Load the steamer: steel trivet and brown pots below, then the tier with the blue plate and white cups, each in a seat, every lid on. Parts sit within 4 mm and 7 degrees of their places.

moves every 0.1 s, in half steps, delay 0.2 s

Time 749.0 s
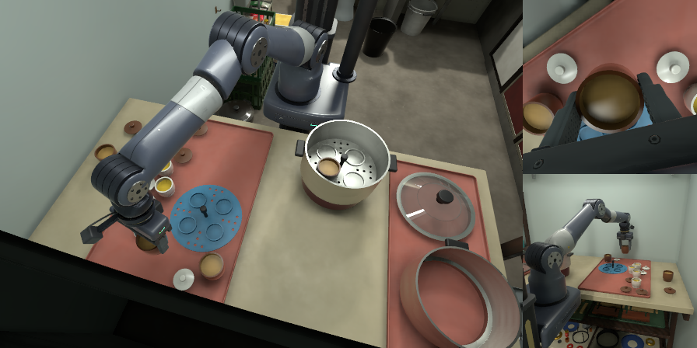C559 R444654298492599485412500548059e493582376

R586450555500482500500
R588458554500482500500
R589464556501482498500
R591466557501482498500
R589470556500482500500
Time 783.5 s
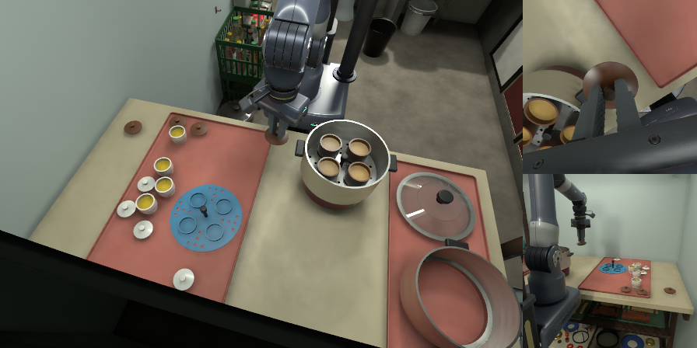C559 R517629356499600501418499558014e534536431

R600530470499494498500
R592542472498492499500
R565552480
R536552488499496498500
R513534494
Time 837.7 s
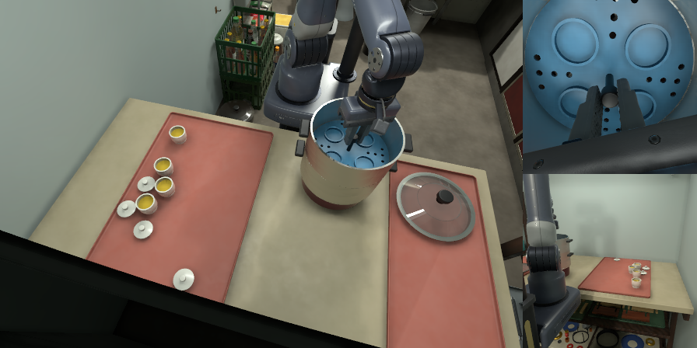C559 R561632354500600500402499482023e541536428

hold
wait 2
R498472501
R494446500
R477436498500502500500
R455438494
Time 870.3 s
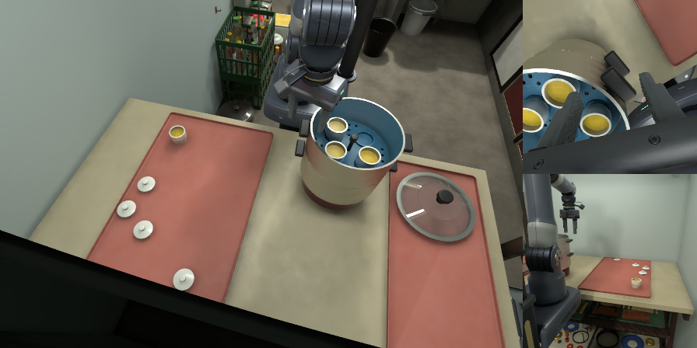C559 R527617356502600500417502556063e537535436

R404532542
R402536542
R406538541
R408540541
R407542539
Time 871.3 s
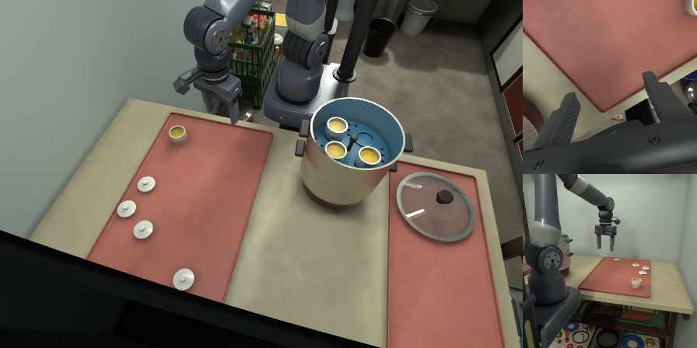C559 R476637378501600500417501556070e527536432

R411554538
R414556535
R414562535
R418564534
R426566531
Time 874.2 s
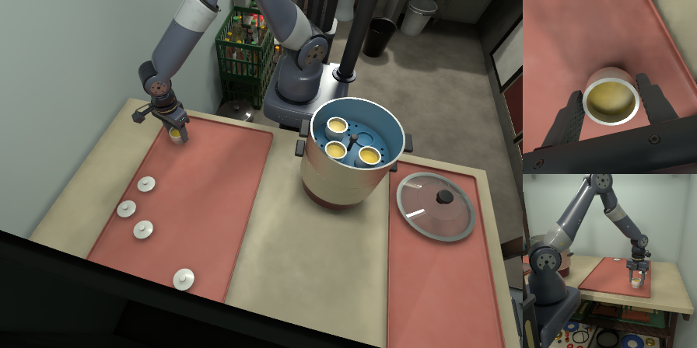C559 R436678393500600500417500556051e485555418

R500498500500500500490
R500498500500500500490
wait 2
R502474501
R502446501
R502418501
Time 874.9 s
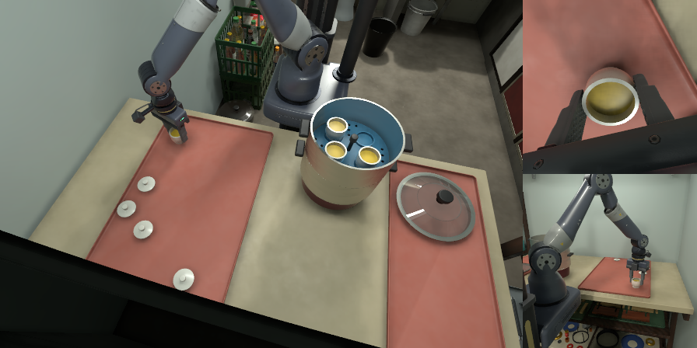C559 R436678394501600500417500556051e485555418

R504406501
R520408496
R537420492
R559428487
R574434483
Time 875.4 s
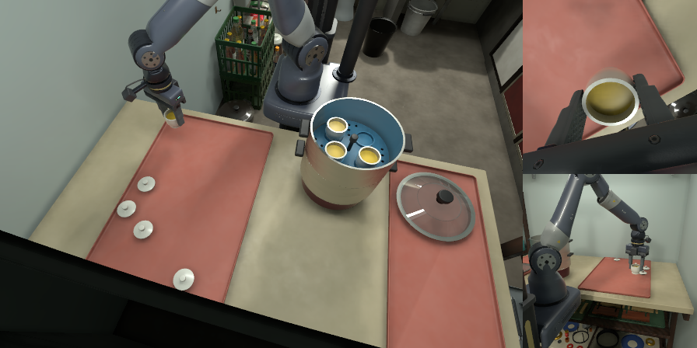C559 R439656393500600500417500556051e497547423

R582438483
R586442482
R588446481
R590450479
R592450478
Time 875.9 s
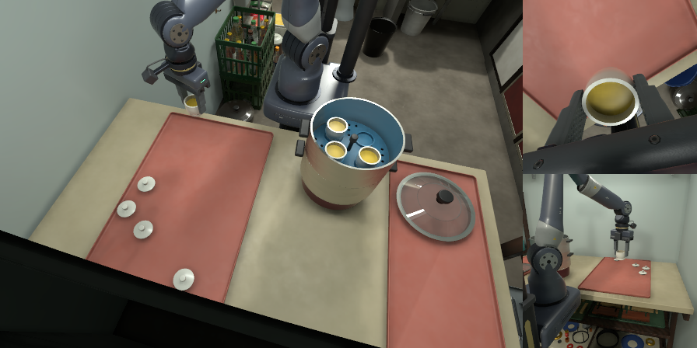C559 R460638389500600500417500556051e518538430

R593452478
R594456480
R595458477
R595462477
R595464477
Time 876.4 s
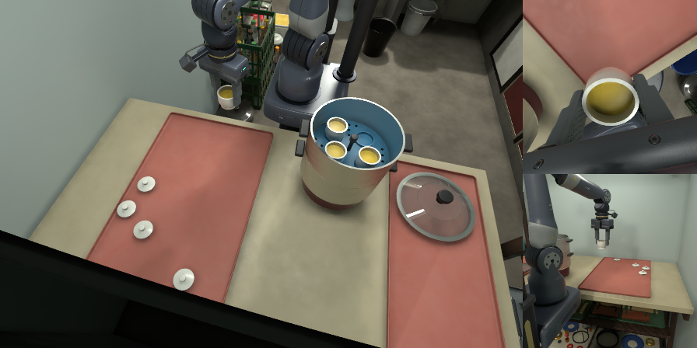C559 R485626383500600500417500556051e535535440

R595466477
R599468476
R599470474
R599472474
R601476474
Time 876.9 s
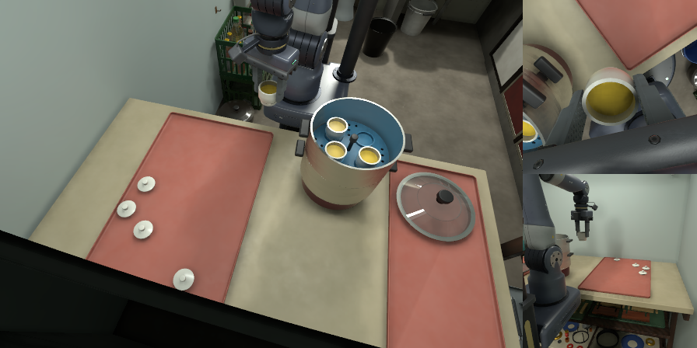C559 R511616377500600500417500556051e541536452

R601480474500502500500
R603486473
R601492474499500498500
R603498473
R601506474
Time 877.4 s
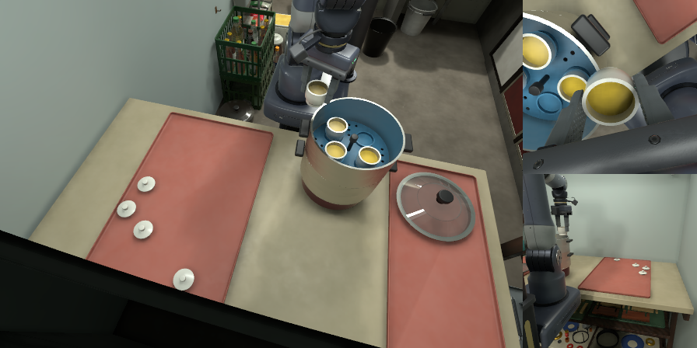C559 R539611371500600500417499556051e537536454

R599522474
R597536475
R581558477
R562572483
R538576489
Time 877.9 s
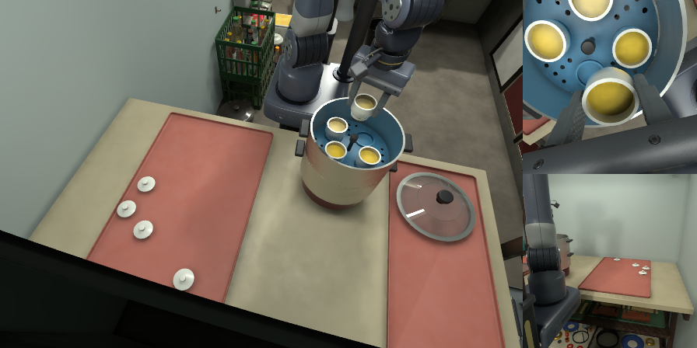C559 R565616364500600501417500556051e537535442

R517564495
R506538498
hold
hold
hold
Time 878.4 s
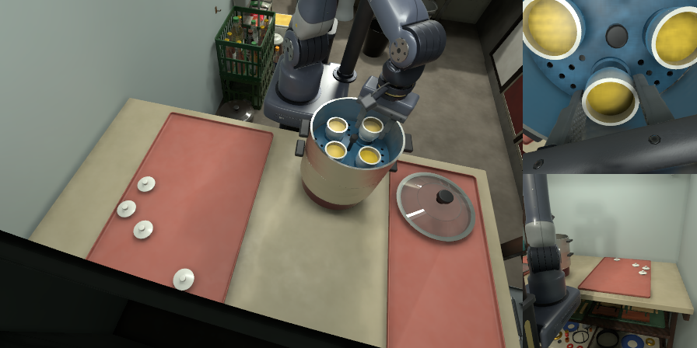C559 R573632362501600501417500556051e542536432

hold
hold
R496500501
hold
hold
R498498501
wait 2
R498504501
R498510501499500498500
R498516501
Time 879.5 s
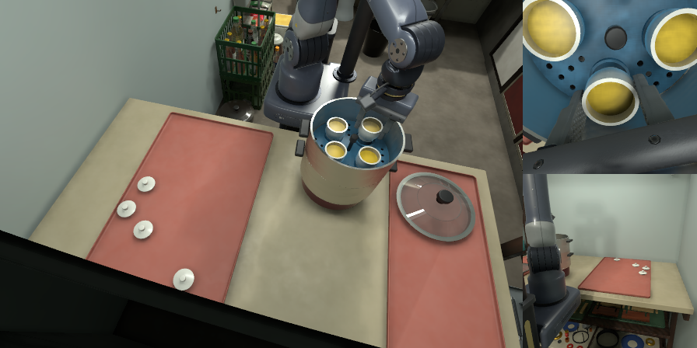C559 R572632362501600500417500556051e542536432

R498516501
R498512501
R498508501500500500512
hold
hold
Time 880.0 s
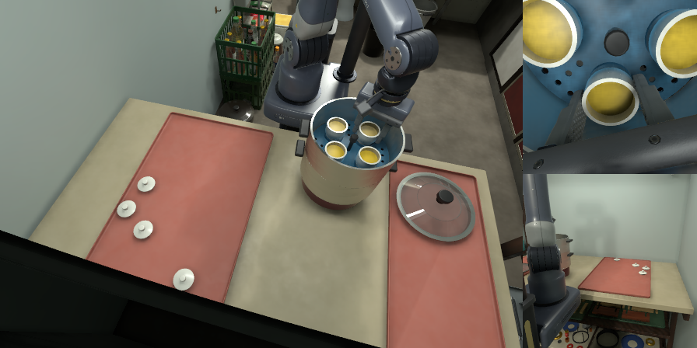C559 R572636362501600500417501556051e542536430

R499500502
hold
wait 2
R498472501
R495442497
R483422490496496501500
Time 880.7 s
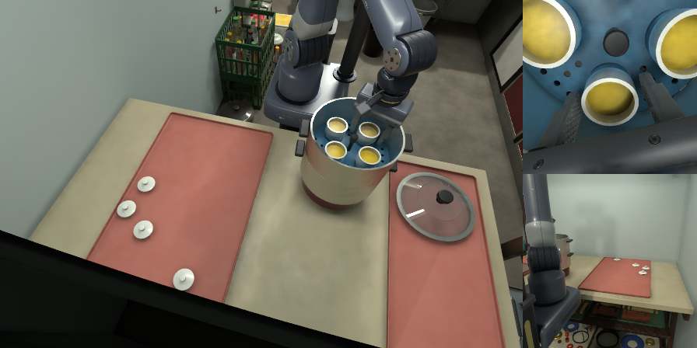C559 R572636362501600500417501556063e542536430

R467418478496494501500
R444430464497494503500
R426452450497494503500
R415476443495494504500
R408492439495494504500
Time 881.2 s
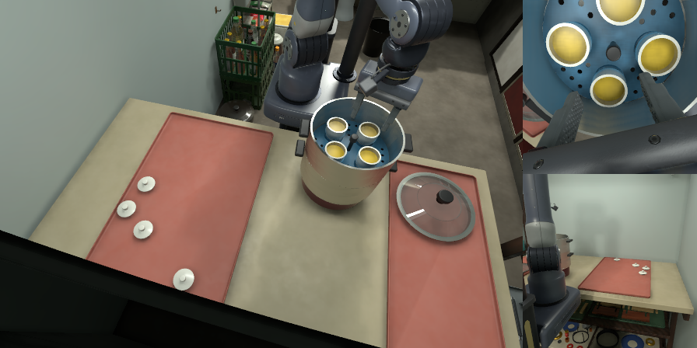C559 R565618357500600498415501553063e539535436

R408508439495494504500
R408516439494492502469
R410522438494492502500
R410526438495494504500
R410530440495494504500
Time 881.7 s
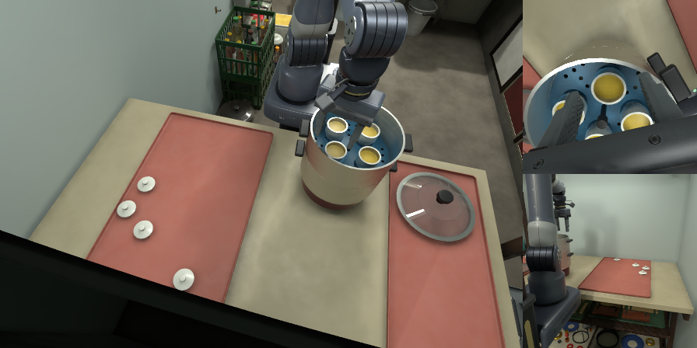C559 R542616341499600493412502548058e538536427

R410532440495492504500
R412536440495494504500
R415538443495494504500
R413542444495492504500
R415542441493492504500
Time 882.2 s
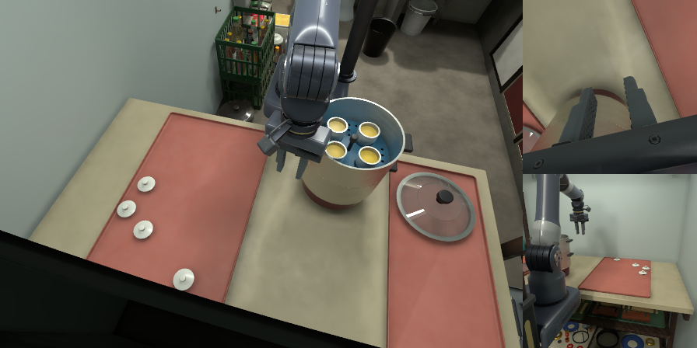C559 R518624324497599489409502542032e532541411

R417544442493494504500
R418546444495494504500
R420548444494494502500
R420548444494494502500
R420550446495494504500
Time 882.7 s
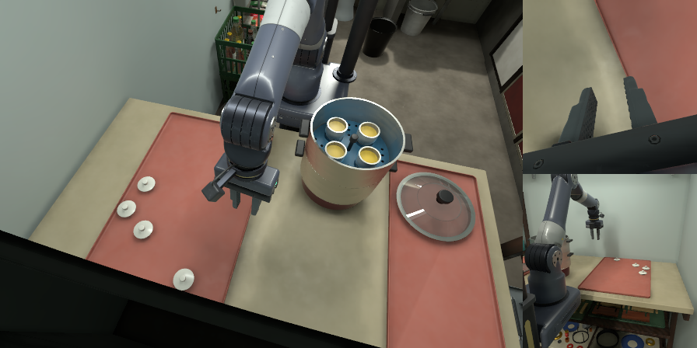C559 R497635310495599485407501537032e521550394

R421552448495494504500
R423554449493494504500
R423558449492492502500
R429560449494492502500
R433564453495494504500
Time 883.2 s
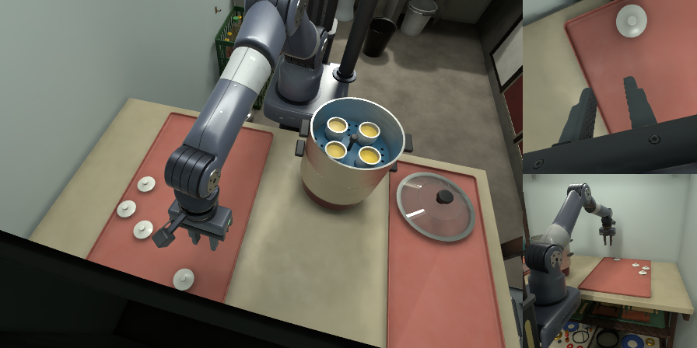C559 R472650293494598480405501530032e509567379

R451558466495496504500
R467548478496496501500
R487526489
R498508499
R502498501499500502500
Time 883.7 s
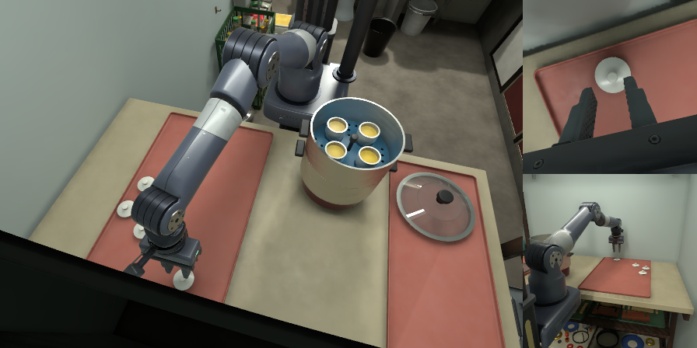C559 R457666282494597476403500525032e498587369

hold
hold
hold
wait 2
R501496504
hold
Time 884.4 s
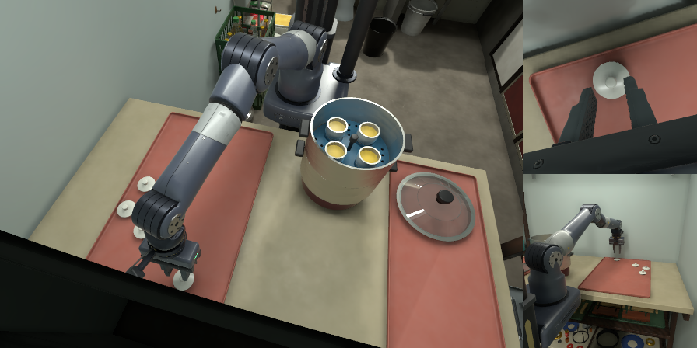C559 R457667282493597475403500525032e498588369

R501498502
hold
hold
R502516499
R501536498
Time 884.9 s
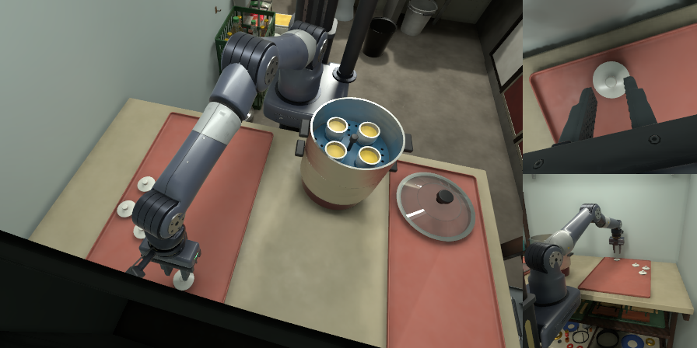C559 R457667282493597475403500525032e498588369

R501550498
R502548499500500500468
R501532502
R501516502
hold
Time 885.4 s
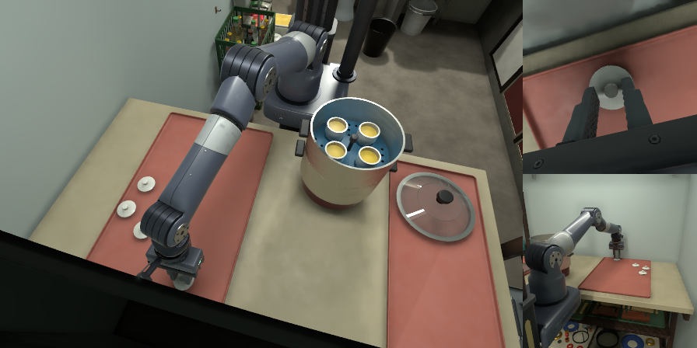C559 R457678281493597476403500525022e498593367

R501502502
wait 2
R501472502
R501440502
R501408502
R504396505
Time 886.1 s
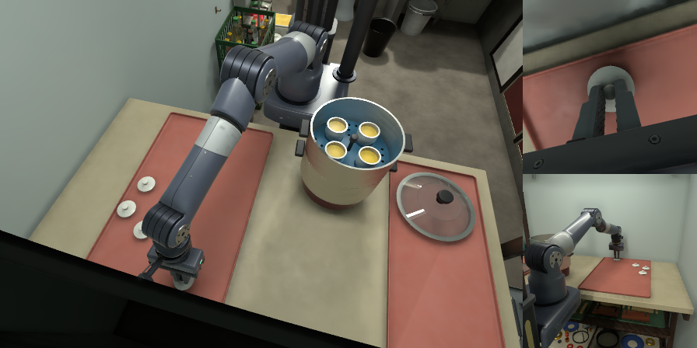C559 R457677281494597476403500525013e498593367

R516390514
R532398524
R547408534
R558418542
R566424548
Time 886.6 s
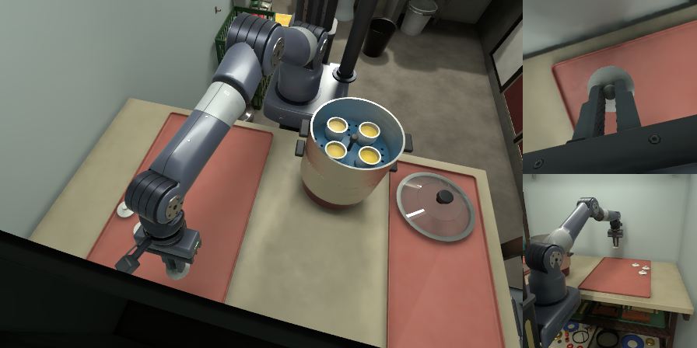C559 R460651284493597475403500525013e502578373

R571428553
R575436553
R575442553
R578446557
R581448558
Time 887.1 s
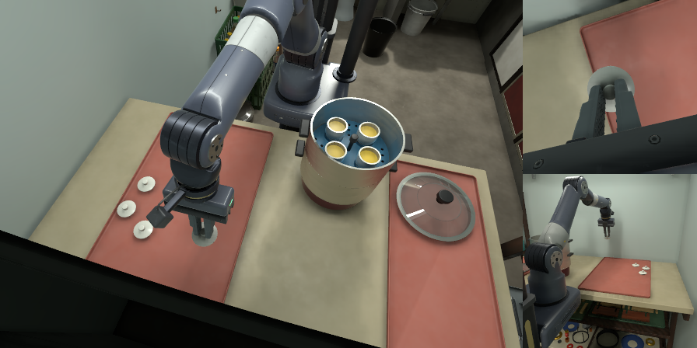C559 R478631297493597475403499525013e514557388

R581452560
R581456560
R586460561
R586466561
R586468563
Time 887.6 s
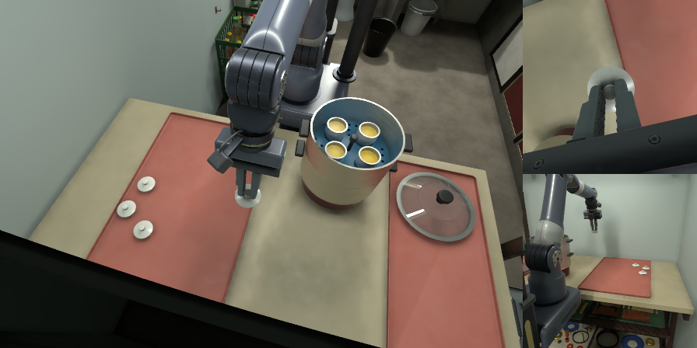C559 R500617312493597475403499525013e527543407

R586472563
R588480562
R588488562
R588498562
R586510563
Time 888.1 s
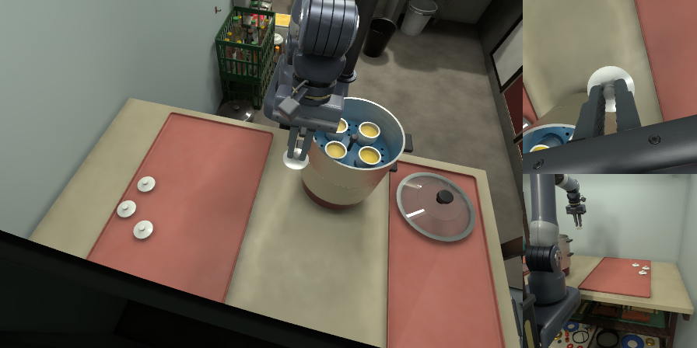C559 R524610329493597475403499525013e536536426

R578530557
R567548547
R542558530
R521558515
R506536507500500500500
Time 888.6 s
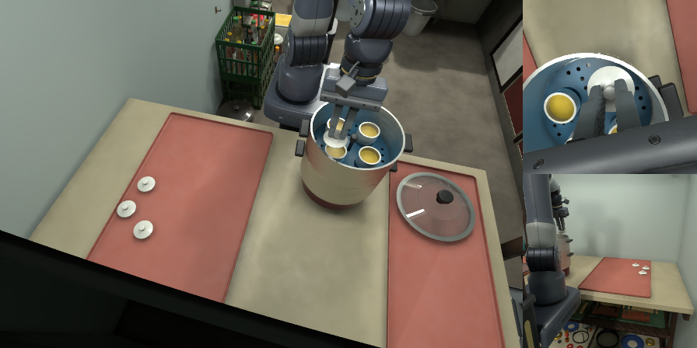C559 R546615344493597475403499525013e538535439

R501512502
hold
hold
hold
hold
hold
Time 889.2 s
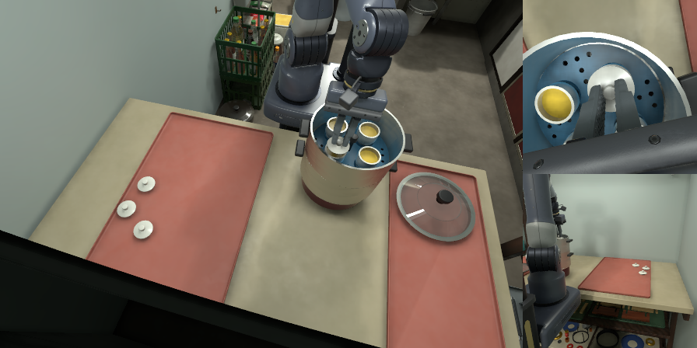C559 R549623346493597475403499525013e538535438

R498500499
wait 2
R499498502
R499500502
R499504502
R499508502
R499514502499500498500
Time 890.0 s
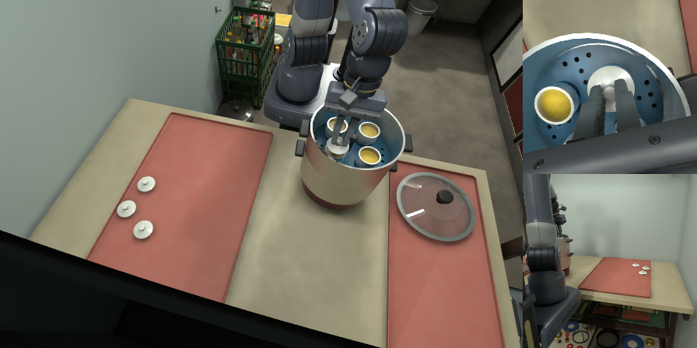C559 R549624346493597475403499525013e538535438

R498516501
R498514501
R500508500500500500511
R501504502
hold
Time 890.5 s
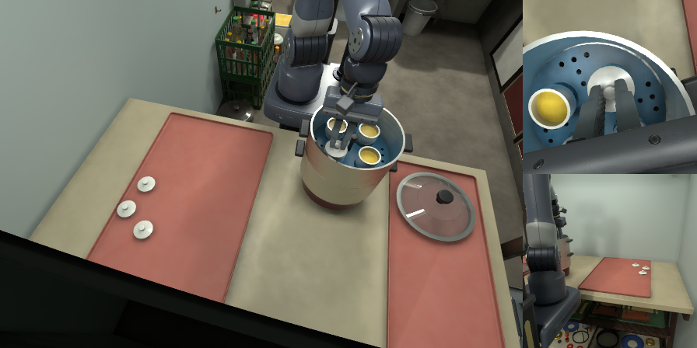C559 R549627346494597475403500525013e538535437

hold
hold
hold
R494474500
R484452496502500499500
R464450491
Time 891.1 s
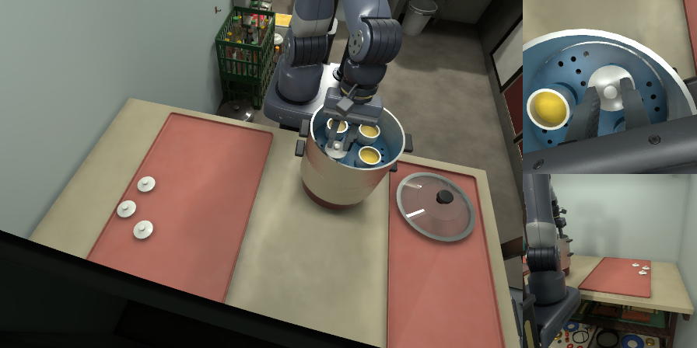C559 R549627347494597475403500525024e538535436

R442462485502500499500
R418480482504500499500
R402496478
R399510475504500499500
R399518475
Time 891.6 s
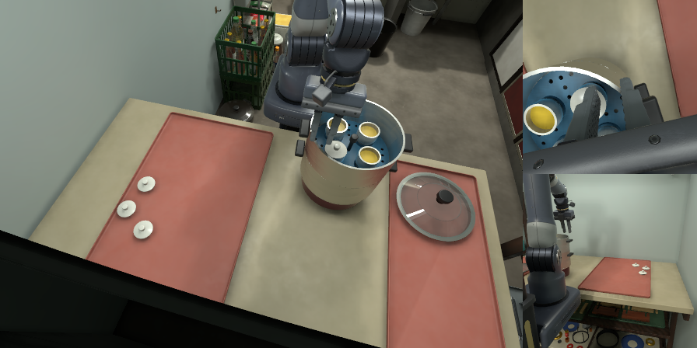C559 R534618343495597478403500524024e537535437

R402526476502500501500
R400530476504500501507
R402532476
R402534476502502499500
R406536477502500499500
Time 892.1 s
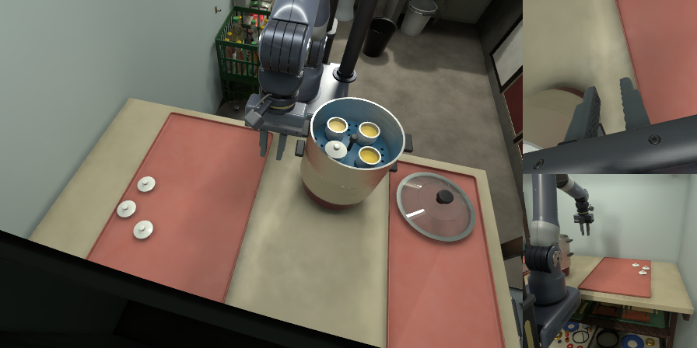C559 R507624336496598481403500524024e533537425

R404538477504500501500
R406540477
R406540477502500499500
R406542477504500499500
R407544479
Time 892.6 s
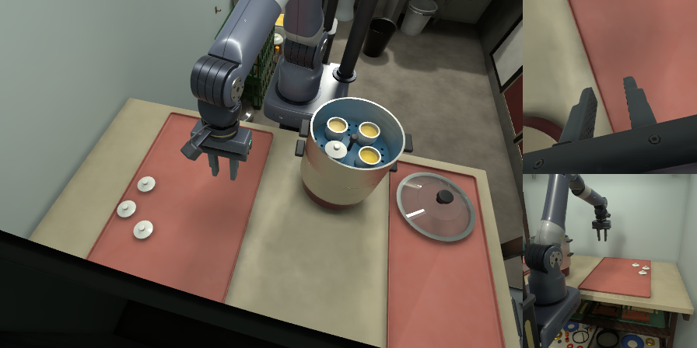C559 R482634329496599484403500524031e521543409

R409544480502500501500
R411544480502500501500
R410546478504500499500
R410548478
R409550478502502501500
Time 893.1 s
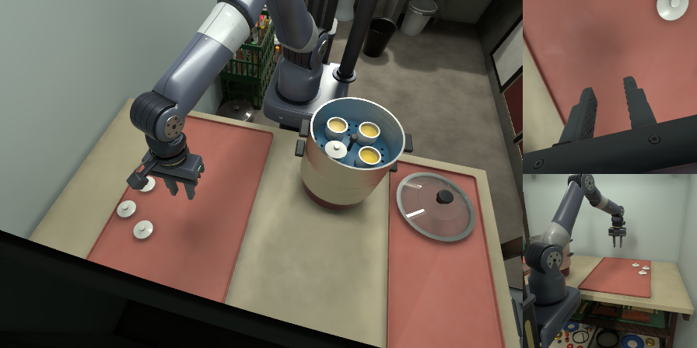C559 R456647323497599487403500524031e505555396

R411550480502502501500
R415552478502500499500
R418552482502500499500
R438548486502500501500
R456538492
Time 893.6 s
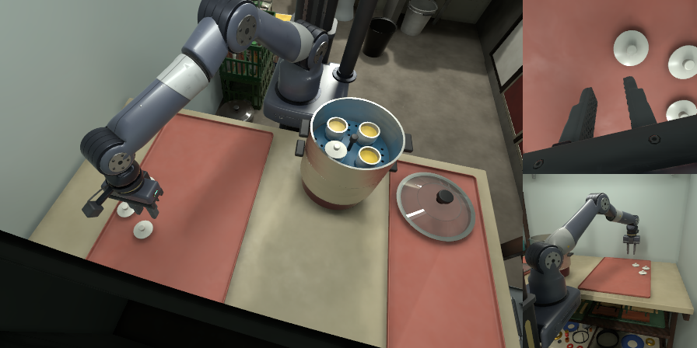C559 R432661316498600490403501525031e488576385

R480518495
R494506500500500500500
hold
hold
hold
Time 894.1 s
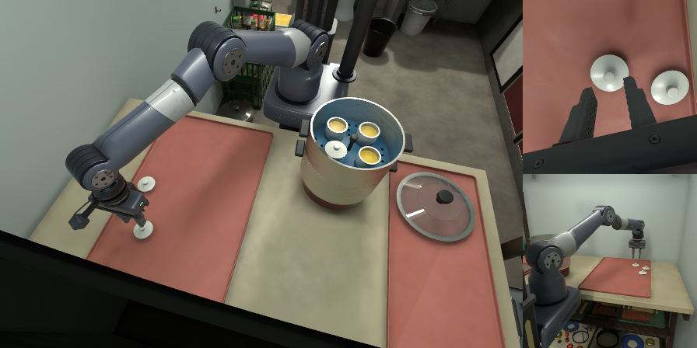C559 R424668314498600492403500525031e481590381

hold
R502496501
R504496501
hold
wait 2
R500516500
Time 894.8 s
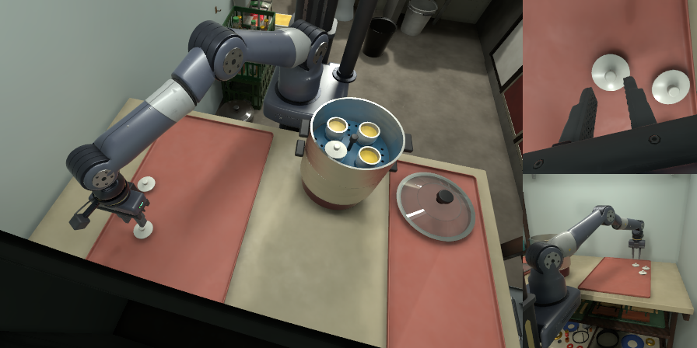C559 R424668314498600492403500525031e481590381

R499536498
R501552498
R502550499500500500468
R501536502
R501514502
